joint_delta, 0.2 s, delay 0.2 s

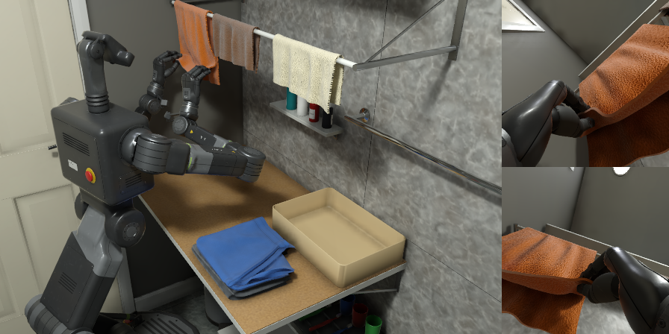R joints 69 19 -81 116 -76 -75 82, 448 34 1306, 92 12 37, -38 8 92, 0, tips 15 39 125, 21 51 126, 2 48 124, -12 47 122, -27 48 109. L joints 25 15 0 113 17 14 6, 517 243 1306, 90 -18 39, 38 -9 -92, 0, tips 16 -36 125, 22 -50 126, 6 -50 126, -13 -47 122, -28 -49 109. Torso joints 331. Base. Camera -706 -1245 1806, 66 60 -46, 67 -74 -1

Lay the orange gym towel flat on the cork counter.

R491487532578615464407500t505535481i497478489m502492495r500501500l500501500 L487500523598503318494500t503463481i496520490m499510494r500500500l501500500 B500500500
